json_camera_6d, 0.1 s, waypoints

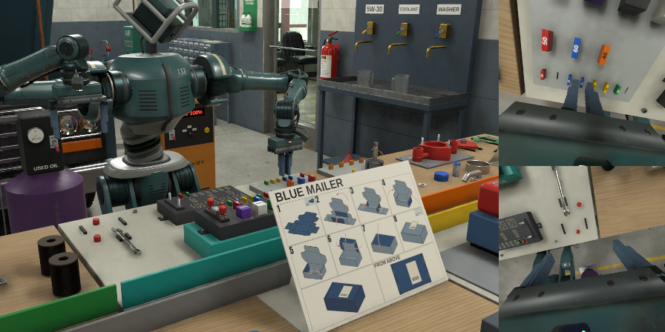R -430 -90 1352, 0 96 28, -84 16 -52, 110. L 118 19 1764, 1 96 29, -84 16 -52, 14. Base. Camera 1431, 0 -96 -29
{"right": {"position": [-0.430, -0.090, 1.352], "rotation": [0.544, 0.237, -0.805, -0.839, 0.158, -0.520], "gripper": 0.110}, "left": {"position": [0.118, 0.019, 1.764], "rotation": [0.544, 0.236, -0.805, -0.839, 0.163, -0.519], "gripper": 0.014}, "base": [0.000, 0.000, 0.000]}

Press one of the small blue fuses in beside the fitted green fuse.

{"right": {"position": [-0.430, -0.090, 1.352], "rotation": [0.544, 0.237, -0.805, -0.839, 0.158, -0.520], "gripper": 0.110}, "left": {"position": [0.118, 0.031, 1.768], "rotation": [0.548, 0.233, -0.803, -0.837, 0.168, -0.522], "gripper": 0.014}, "base": [0.000, 0.000, 0.000]}
